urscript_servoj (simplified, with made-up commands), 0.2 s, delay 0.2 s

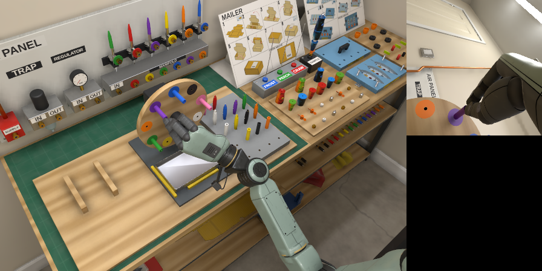R joints 79 10 110 94 -32 -129, 327 -598 1059, 32 -95 5, 66 26 70, 0, tips 19 48 149, 23 62 150, 8 53 82, -13 49 74. Torso joints 513. Base. Camera 517 27 1732, -28 -61 -74, -92 39 3
servoj([1.3836, 0.1826, 1.9242, 1.6370, -0.5631, -2.2444])
rq_move(255)
set_thumb([0.019, 0.048, 0.149])
set_index([0.023, 0.062, 0.150])
set_middle([0.008, 0.053, 0.082])
set_ring([-0.013, 0.049, 0.074])
set_torso([0.513])
set_base([0.000, 0.000, 0.0000])

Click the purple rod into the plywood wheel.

servoj([1.3831, 0.1898, 1.9170, 1.6367, -0.5627, -2.2445])
set_thumb([0.019, 0.050, 0.148])
set_index([0.023, 0.063, 0.150])
set_middle([0.008, 0.052, 0.086])
set_ring([-0.013, 0.048, 0.077])
set_base([0.000, 0.000, 0.0003])
